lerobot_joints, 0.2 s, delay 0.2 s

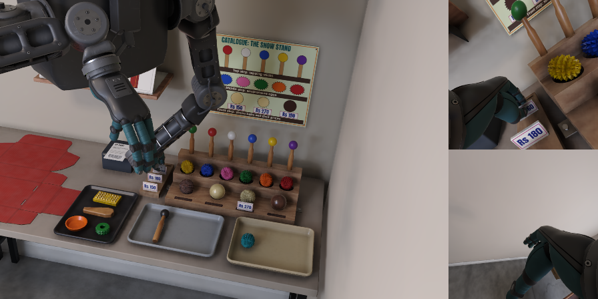R joints 94 68 -76 139 -110 89 -110, 422 -201 668, 0 0 -100, 100 0 0, 96, tips 15 -12 123, 21 106 124, 4 106 125, -13 107 122. L joints -3 25 -118 63 -144 75 45, -225 340 45, -18 27 -95, 54 -77 -33, 0, tips 16 -50 121, 21 -64 126, 5 -65 125, -10 -40 66. Torso joints 660. Base. Camera 1091 -641 1170, -60 60 -53, 68 73 7
{"right_j1.pos": 94.0, "right_j2.pos": 67.6, "right_j3.pos": -75.6, "right_j4.pos": 139.4, "right_j5.pos": -110.3, "right_j6.pos": 88.6, "right_j7.pos": -109.5, "right_grip.pos": 100, "right_thumb_x.pos": 14.9, "right_thumb_y.pos": -12.0, "right_thumb_z.pos": 123.1, "right_index_x.pos": 21.1, "right_index_y.pos": 105.7, "right_index_z.pos": 124.2, "right_middle_x.pos": 3.9, "right_middle_y.pos": 106.3, "right_middle_z.pos": 125.3, "right_ring_x.pos": -12.5, "right_ring_y.pos": 106.7, "right_ring_z.pos": 121.6, "left_j1.pos": -2.8, "left_j2.pos": 24.7, "left_j3.pos": -118.5, "left_j4.pos": 63.0, "left_j5.pos": -143.8, "left_j6.pos": 74.8, "left_j7.pos": 45.0, "left_grip.pos": 0, "left_thumb_x.pos": 16.1, "left_thumb_y.pos": -49.7, "left_thumb_z.pos": 120.7, "left_index_x.pos": 21.5, "left_index_y.pos": -64.0, "left_index_z.pos": 125.8, "left_middle_x.pos": 4.7, "left_middle_y.pos": -65.5, "left_middle_z.pos": 124.8, "left_ring_x.pos": -9.9, "left_ring_y.pos": -40.3, "left_ring_z.pos": 65.9, "t1.pos": 659.6, "forward.pos": 0.0, "left.pos": 0.0, "turn_left.pos": 0.0}

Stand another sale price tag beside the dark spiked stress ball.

{"right_j1.pos": 94.0, "right_j2.pos": 67.6, "right_j3.pos": -75.6, "right_j4.pos": 139.4, "right_j5.pos": -110.3, "right_j6.pos": 88.6, "right_j7.pos": -109.6, "right_grip.pos": 100, "right_thumb_x.pos": 14.9, "right_thumb_y.pos": -12.0, "right_thumb_z.pos": 123.1, "right_index_x.pos": 21.1, "right_index_y.pos": 105.6, "right_index_z.pos": 124.3, "right_middle_x.pos": 3.9, "right_middle_y.pos": 106.3, "right_middle_z.pos": 125.3, "right_ring_x.pos": -12.6, "right_ring_y.pos": 106.7, "right_ring_z.pos": 121.6, "left_j1.pos": 0.4, "left_j2.pos": 30.9, "left_j3.pos": -119.6, "left_j4.pos": 78.5, "left_j5.pos": -145.5, "left_j6.pos": 82.0, "left_j7.pos": 50.0, "left_grip.pos": 0, "left_thumb_x.pos": 17.4, "left_thumb_y.pos": -54.3, "left_thumb_z.pos": 118.9, "left_index_x.pos": 21.1, "left_index_y.pos": -58.3, "left_index_z.pos": 124.4, "left_middle_x.pos": 4.8, "left_middle_y.pos": -65.1, "left_middle_z.pos": 124.7, "left_ring_x.pos": -9.9, "left_ring_y.pos": -40.4, "left_ring_z.pos": 66.4, "t1.pos": 659.6, "forward.pos": -0.2, "left.pos": -0.1, "turn_left.pos": 0.0}
